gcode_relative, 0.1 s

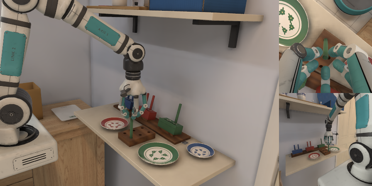R 474 -106 139, 0 0 -100, 33 94 0, 28, tips 0 -22 147, 21 -7 147, 13 18 147, -13 18 147, -21 -6 147. Base. Camera -74 -838 534, 59 74 -32, 79 -61 4

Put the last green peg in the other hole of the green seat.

G91 G1 X0.9 Y0.4 Z-11.6 A0.0 B0.0 C0.0 S28.4
